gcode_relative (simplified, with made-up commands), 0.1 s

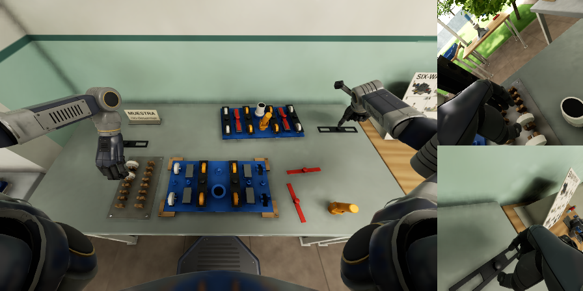R 623 -575 898, 0 0 -100, 50 -86 0, 28, tips 15 17 125, 15 77 126, 7 43 74, -10 40 66, -22 39 59. L 367 346 934, -1 0 -100, 100 -5 -1, 34, tips 15 -23 125, 21 -71 126, 4 -72 125, -13 -73 122, -28 -73 109. Base. Head 0 55. Camera 107 -1 1445, 57 0 -82, 0 -100 0

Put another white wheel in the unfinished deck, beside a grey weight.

T2 G91 G1 X0.0 Y-0.2 Z-8.4 A0.0 B0.0 C0.0 S24.4
T2 M100 (thumb) 0.0 -0.9 0.0
T2 M100 (index) 0.0 1.7 0.0
T2 M100 (middle) 0.0 1.3 0.0
T2 M100 (ring) 0.0 1.3 0.0
T2 M100 (little) 0.0 1.1 0.0
